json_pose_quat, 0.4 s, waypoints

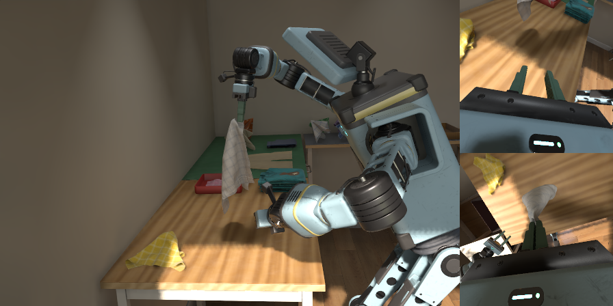R 498 -98 1202, 14 2 -99, -14 -99 -4, 2. L 406 164 919, 29 -82 -49, -94 -33 -1, 37. Base. Camera 331 1433 1430, 13 -97 -22, -99 -12 -6
{"right": {"position": [0.498, -0.098, 1.202], "rotation": [0.016, -0.995, 0.072, -0.068], "gripper": 0.002}, "left": {"position": [0.406, 0.164, 0.919], "rotation": [0.289, 0.702, -0.501, 0.415], "gripper": 0.037}, "base": [0.000, 0.000, 0.000]}

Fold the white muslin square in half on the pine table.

{"right": {"position": [0.505, -0.101, 1.200], "rotation": [0.022, -0.975, 0.211, -0.062], "gripper": 0.000}, "left": {"position": [0.414, 0.133, 0.919], "rotation": [0.318, 0.677, -0.459, 0.480]}}
